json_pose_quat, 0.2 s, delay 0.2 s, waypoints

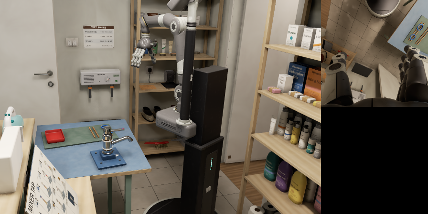R 536 -102 413, 0 0 -100, 0 100 0, 152, tips 0 -92 176, 30 90 178, 0 90 178, -30 90 178. Base. Camera -1023 1375 834, 65 -69 -33, -72 -70 5
{"arm": {"position": [0.536, -0.102, 0.413], "rotation": [0.001, 0.000, -1.000, 0.000], "gripper": 0.152, "thumb": [0.000, -0.092, 0.176], "index": [0.030, 0.090, 0.178], "middle": [0.000, 0.090, 0.178], "ring": [-0.030, 0.090, 0.178]}, "base": [0.000, 0.000, 0.000]}

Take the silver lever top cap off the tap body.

{"arm": {"position": [0.535, -0.102, 0.413], "rotation": [0.000, 0.000, -1.000, 0.000]}, "base": [0.048, 0.005, 0.203]}
